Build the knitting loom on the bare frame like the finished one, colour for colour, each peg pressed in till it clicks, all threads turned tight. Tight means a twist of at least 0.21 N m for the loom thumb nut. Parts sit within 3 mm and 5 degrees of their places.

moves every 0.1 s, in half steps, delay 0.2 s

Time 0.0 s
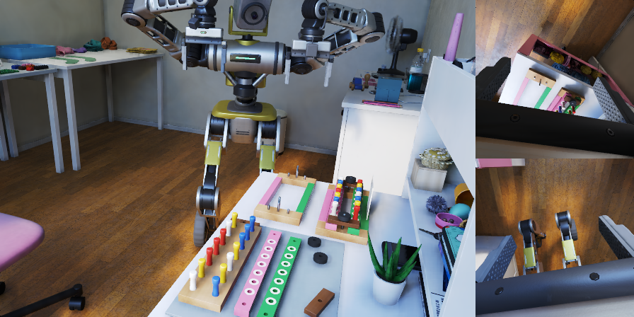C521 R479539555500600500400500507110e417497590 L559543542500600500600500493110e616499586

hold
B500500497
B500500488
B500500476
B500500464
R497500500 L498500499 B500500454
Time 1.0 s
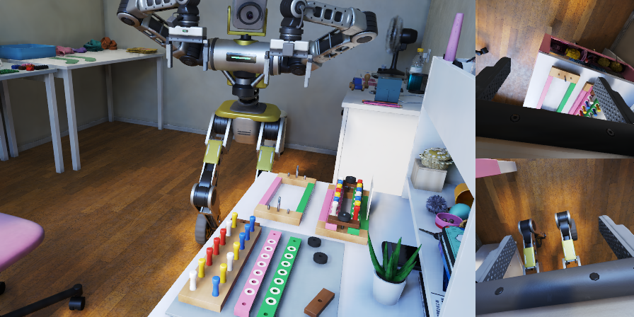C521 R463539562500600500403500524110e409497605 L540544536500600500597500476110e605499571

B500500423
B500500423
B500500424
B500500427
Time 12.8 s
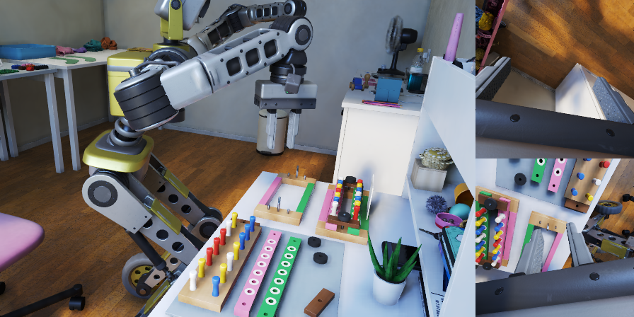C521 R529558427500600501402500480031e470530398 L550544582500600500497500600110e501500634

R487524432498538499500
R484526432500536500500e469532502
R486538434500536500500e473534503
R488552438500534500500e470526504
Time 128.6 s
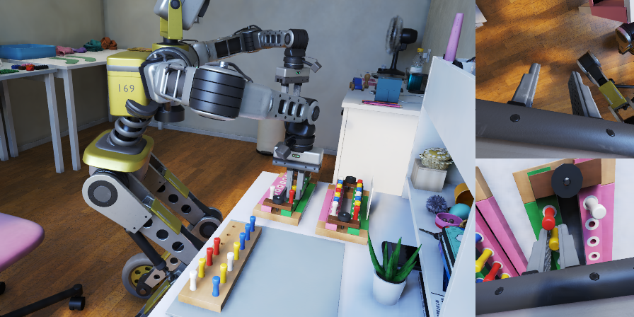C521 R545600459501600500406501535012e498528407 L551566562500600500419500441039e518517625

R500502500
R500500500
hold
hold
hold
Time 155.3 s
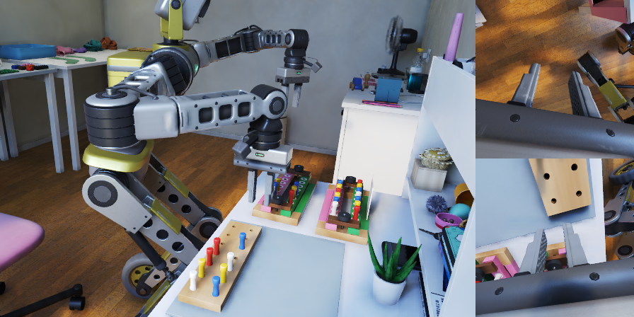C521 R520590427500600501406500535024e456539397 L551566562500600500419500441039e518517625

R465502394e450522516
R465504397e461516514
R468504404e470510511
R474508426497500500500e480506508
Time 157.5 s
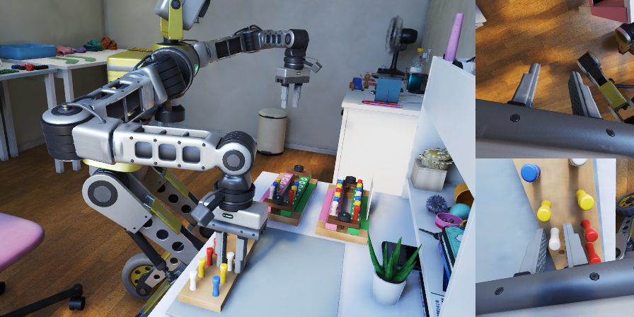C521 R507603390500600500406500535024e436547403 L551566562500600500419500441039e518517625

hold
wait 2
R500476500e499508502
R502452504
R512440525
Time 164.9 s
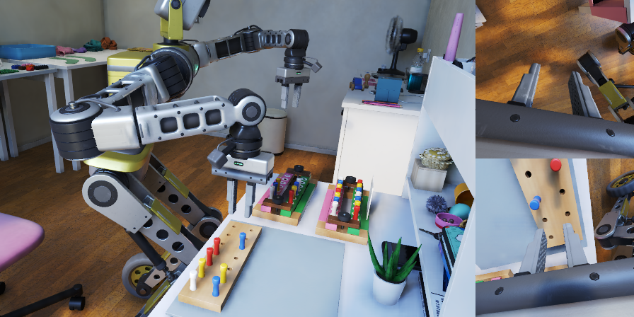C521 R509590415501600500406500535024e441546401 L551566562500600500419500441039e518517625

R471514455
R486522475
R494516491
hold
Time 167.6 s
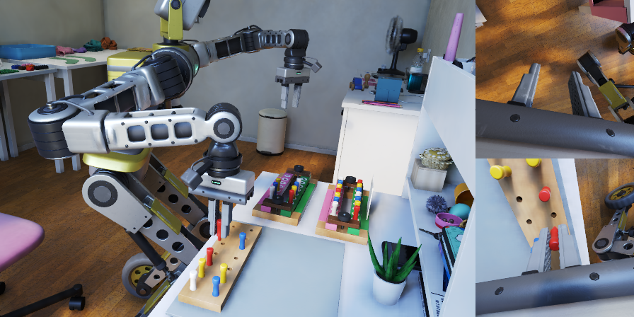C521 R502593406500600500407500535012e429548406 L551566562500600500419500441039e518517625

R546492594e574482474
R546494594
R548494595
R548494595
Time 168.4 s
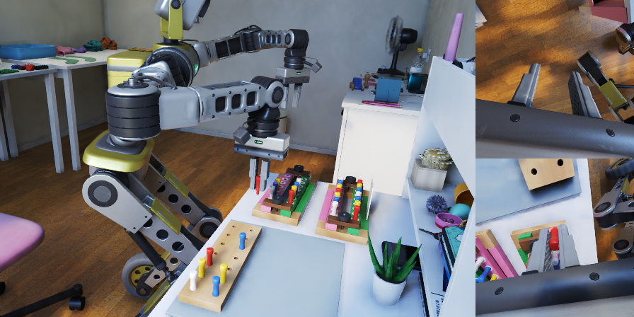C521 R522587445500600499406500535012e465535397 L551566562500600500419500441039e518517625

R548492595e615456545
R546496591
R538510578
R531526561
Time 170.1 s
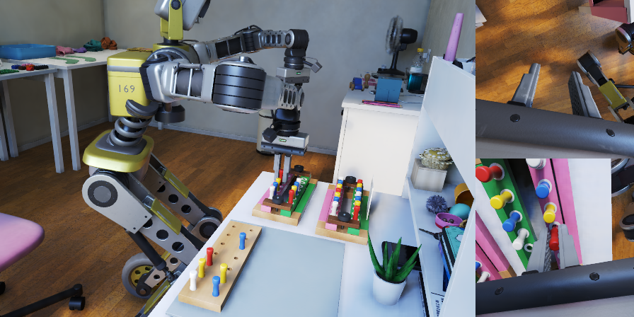C521 R538597476500600500407500535012e507526413 L551566562500600500419500441039e518517625

R500510500
hold
hold
R500514497
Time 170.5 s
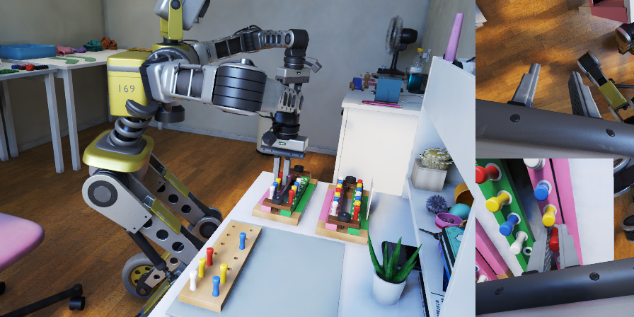C521 R538598476500600500406500535012e507527413 L551566562500600500419500441039e518517625

R500522497
R500526497e503502502
R498528496
hold
R498518496
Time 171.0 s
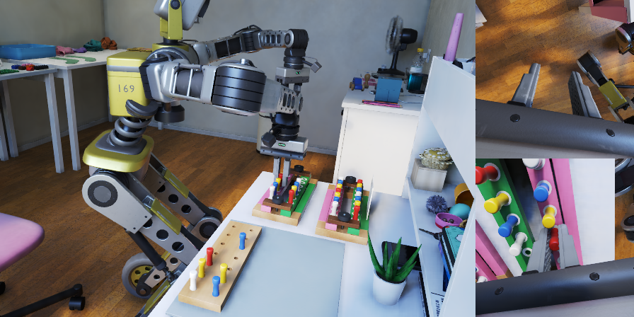C521 R538600476501600500406500535012e507527413 L551566562500600500419500441039e518517625

R500510497
R500502500
R500500500
hold
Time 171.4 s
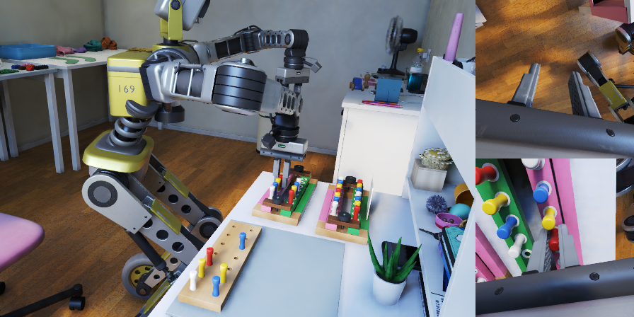C521 R538600476501600500406500535012e507526413 L551566562500600500419500441039e518518625

hold
R500498500500500500512
hold
hold
hold
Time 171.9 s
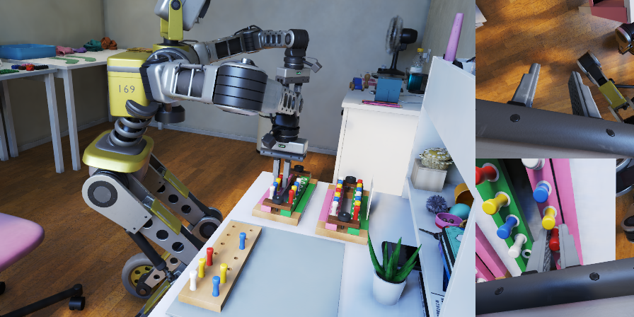C521 R538600476500600500406500535024e507526413 L551566562500600500419500441039e518518625

R500498500
R500478500
R497458493
R489450470
R479456443
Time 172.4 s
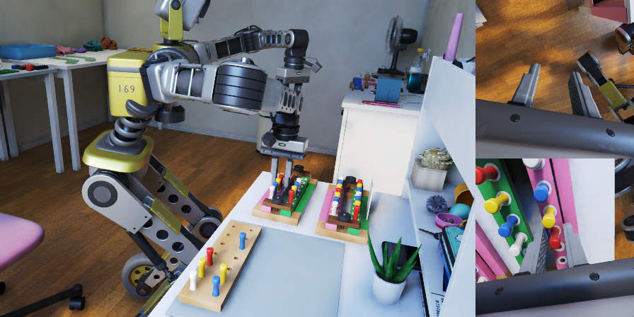C521 R538598476500600500407500535024e507526413 L551566562500600500419500441039e518518625

R472474422
R469494409
R466504405
R464504406
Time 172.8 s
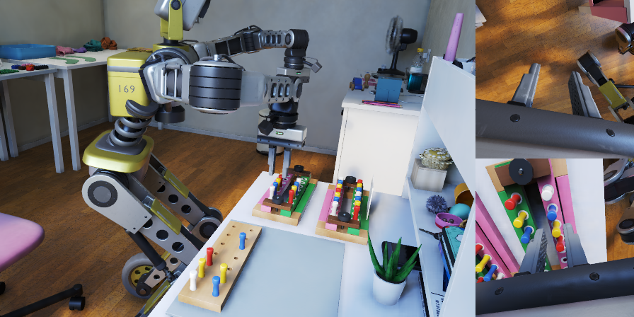C521 R534589465501600500406500535024e494526405 L551566562500600500419500441039e518518625

R466504405
R466504405
R465504404
R465504404e413534505
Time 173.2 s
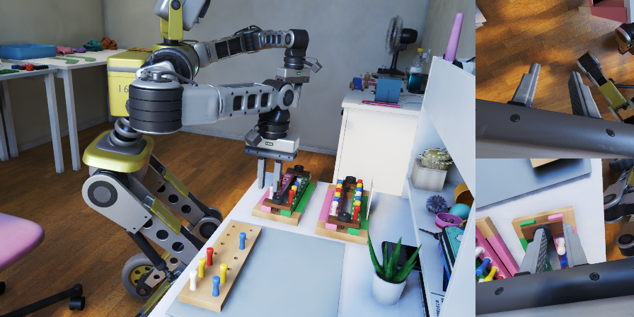C521 R526590445501600501406500535024e471533398 L551566562500600500419500441039e518518625

R465504407e424536510
R467504408
R470504415
R474506426
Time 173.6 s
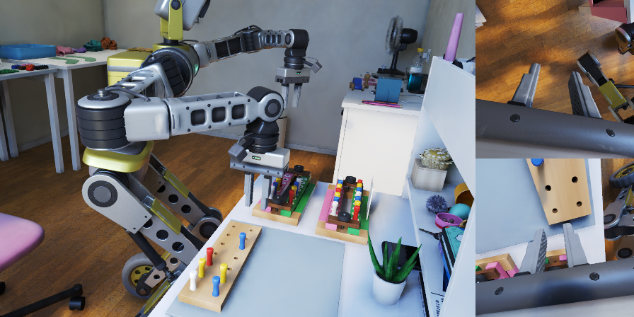C521 R518590424501600501407500535024e451541398 L551566562500600500419500441039e518517625

R483514451
R491520474
R497514490
R500506497
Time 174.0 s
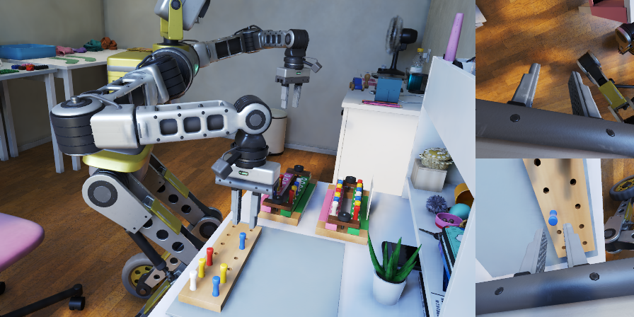C521 R513592408501600501407500535024e441544401 L551566562500600500419500441039e518517625

hold
hold
R500512500
R502526501e500502500
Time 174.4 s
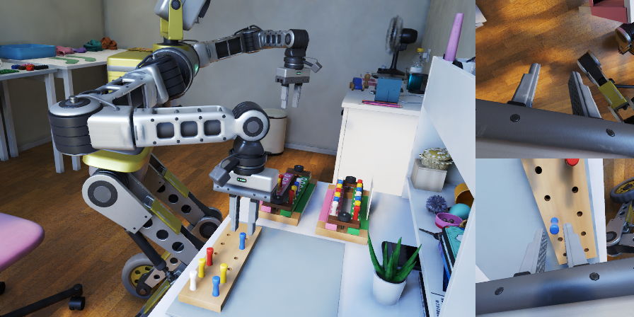C521 R512594407500600500406500535024e440544401 L551566562500600500419500441039e518517625

R500532500e502506501
R500532500
R500528500
R500520500
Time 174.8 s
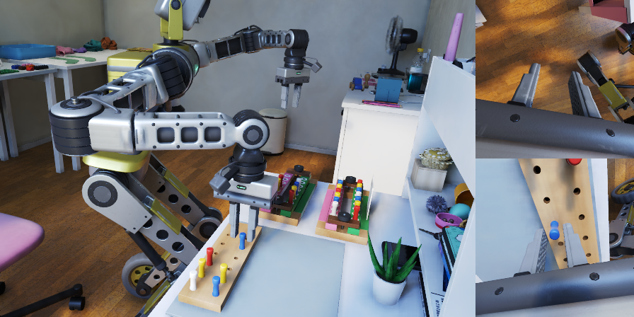C521 R512599407500600500406500535024e440544401 L551566562500600500419500441039e518517625

R500510500
hold
hold
R500500500500500500477
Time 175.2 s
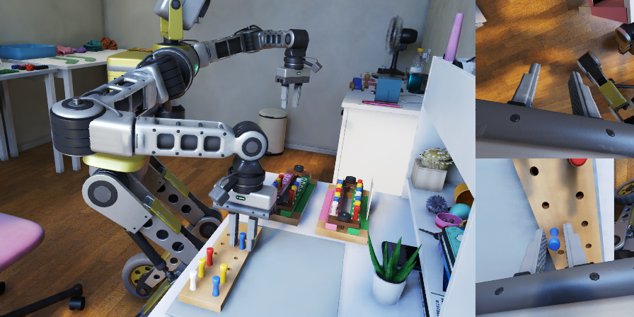C521 R512603407500600500406500535024e440544401 L551566562500600500419500441039e518517625

hold
hold
hold
hold
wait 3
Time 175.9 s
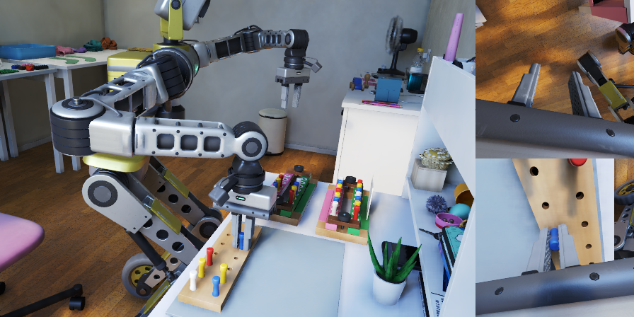C521 R512603407500600500406500535012e440544401 L551566562500600500419500441039e518517625

R500476500
R504452505
R514440525
R527442548e540492489
R538460571e561490487
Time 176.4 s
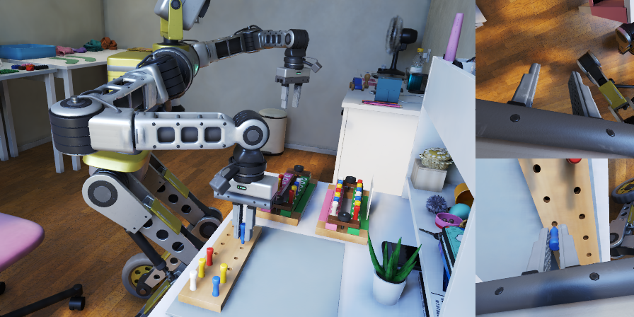C521 R513597408501600500407500536012e440544401 L551566562500600500419500441039e518517625

R545482586
R547492589
R549494591
R550494589
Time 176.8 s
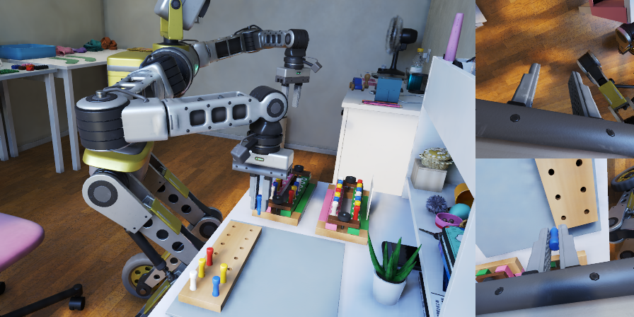C521 R522589424500600500406500535012e452540398 L551566562500600500419500441039e518517625

R549494591
R549492591
R549492591
R549494591e600462539
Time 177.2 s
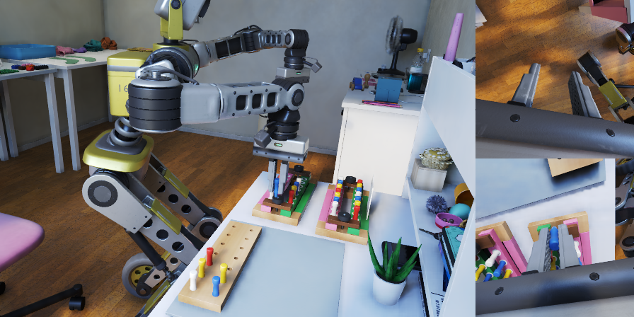C521 R532588444500600500406500535012e473532398 L551566562500600500419500441039e518517625

R550492589
R550490589
R546496587
R540512575
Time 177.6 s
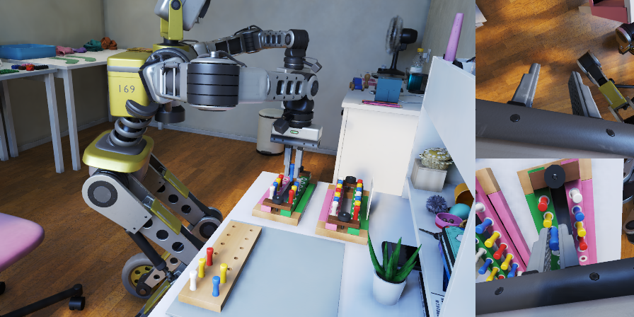C521 R543586463500600500407500536012e496524406 L551566562500600500419500441039e518518625

R530528558
R517534532
R506532509
R500520500
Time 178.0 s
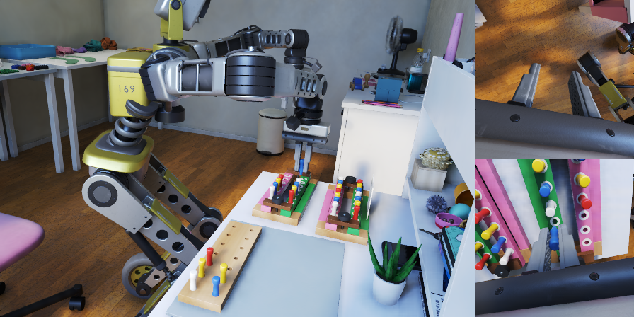C521 R551590478500600500406500535012e512522418 L551566562500600500419500441039e518518625

R498508499
hold
hold
hold
hold
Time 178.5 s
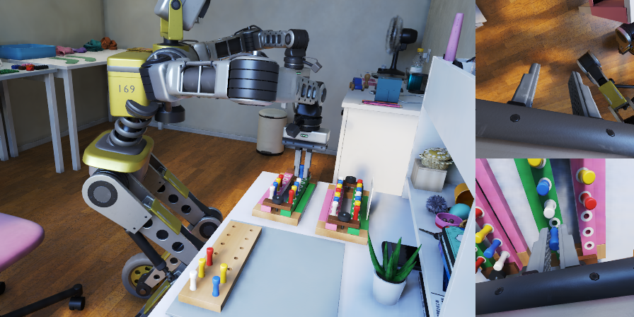C521 R551593478500600500406500535012e513524419 L551566562500600500419500441039e518518625

R500510500
R500518500
R500522500
R500520500
R500516500e502498501
R500512500
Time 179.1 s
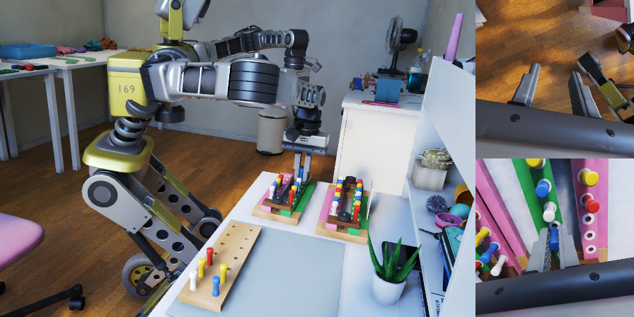C521 R551596478500600500406500535012e514525419 L551566562500600500419500441039e518518625

R500508500
hold
hold
R500514500
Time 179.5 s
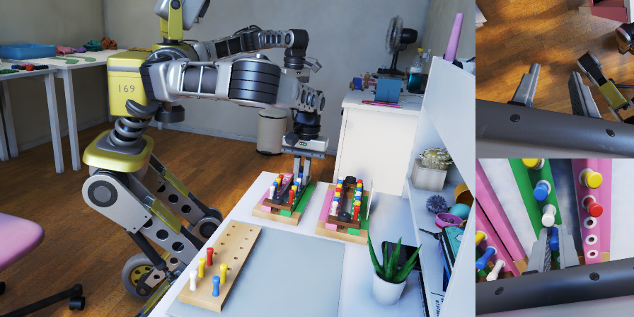C521 R551599478500600500406500535012e514525419 L551566562500600500419500441039e518517625

R500522497
R500524497
R500522497
hold
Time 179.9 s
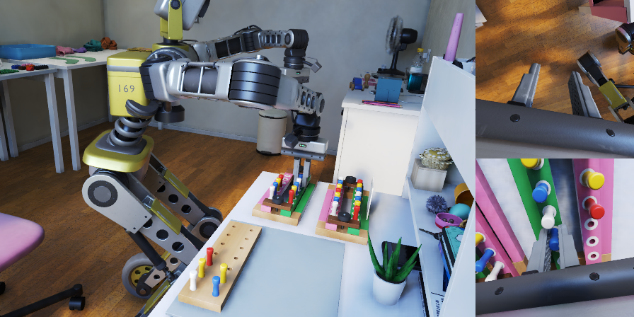C521 R551600478501600500406500535012e514525419 L551566562500600500419500441039e518517625

hold
R498510499
R500500500
hold
R500498500
hold
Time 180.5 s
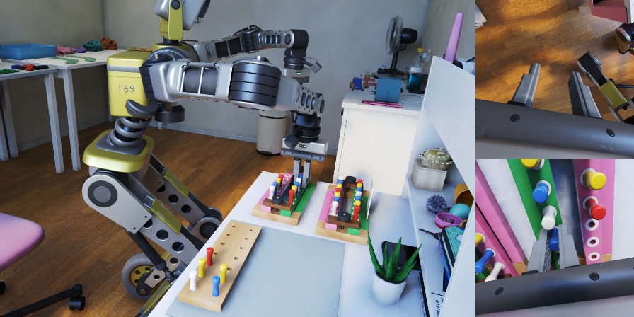C521 R551600478500600500406500535012e514526419 L551566562500600500419500441039e518518625

hold
R500498500500500500512
hold
hold
hold
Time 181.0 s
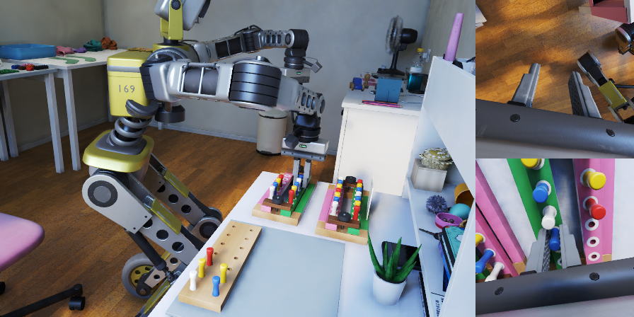C521 R551600478500600500406500535024e514526419 L551566562500600500419500441039e518517625

R498486499
R498462499
R489448480
R475452448
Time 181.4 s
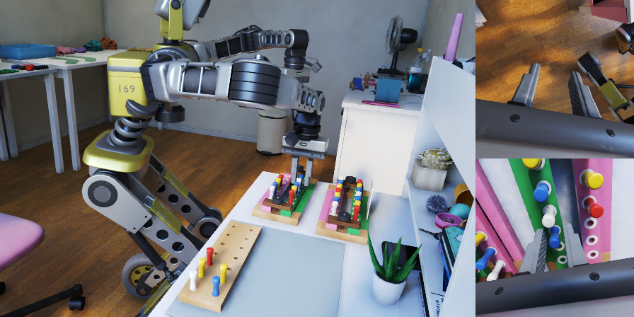C521 R551598478500600500407500535024e514525419 L551566562500600500419500441039e518517625

R462470419
R455488404
R453500401
R453504401
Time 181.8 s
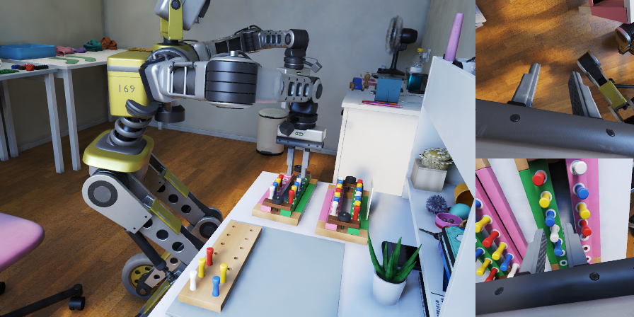C521 R545589465501600500406500535024e503523411 L551566562500600500419500441039e518517625

R453504401
R451502399
R451502399
R453504401
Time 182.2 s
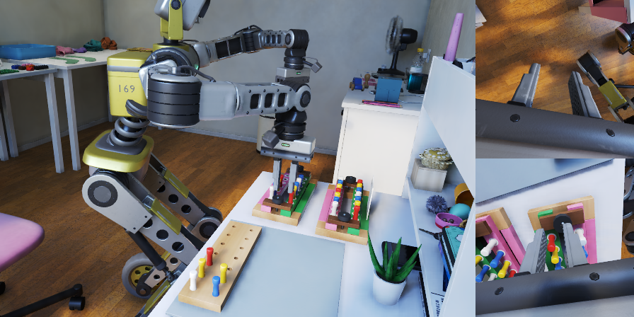C521 R535590444501600501406500535024e481530400 L551566562500600500419500441039e518517625

R453504401e407536500
R453504401e415538506
R453502401e426534511
R452502398e434528514
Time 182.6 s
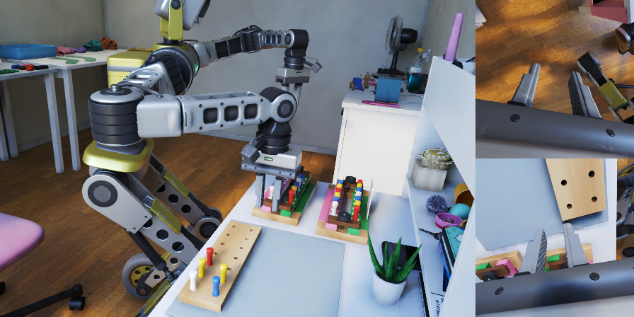C521 R524590422501600501406500535024e458538397 L551566562500600500419500441039e518517625

R453502401e445522515
R453502401e452518515
R453504403e461514514
R459504410
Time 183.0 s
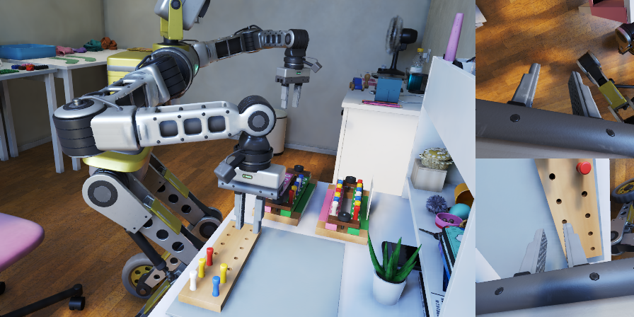C521 R513591400500600501406500535024e443544400 L551566562500600500419500441039e518517625

R466508430
R480518456
R492518480
R497510493
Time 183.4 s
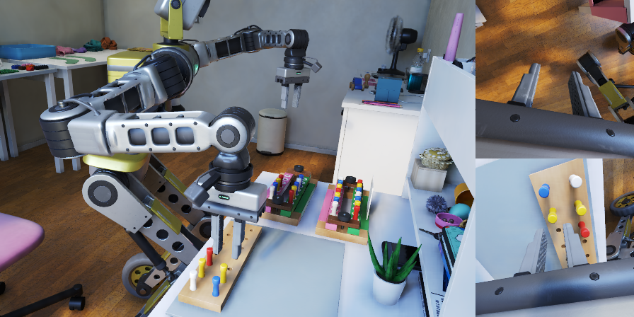C521 R505592383500600501406500535024e436546403 L551566562500600500419500441039e518517625

hold
hold
hold
R502514501
R502526501
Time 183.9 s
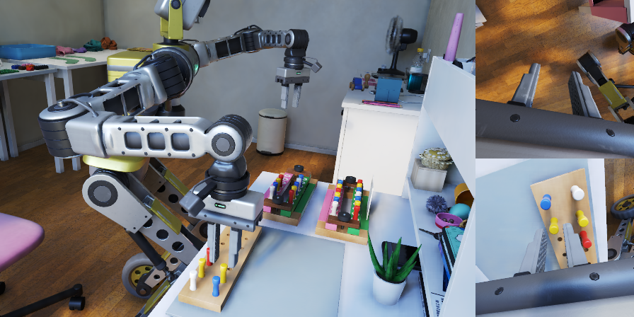C521 R504594381500600500406500535024e435546403 L551566562500600500419500441039e518517625

R500532500e499508502
R500532500
R501526498
R500520500
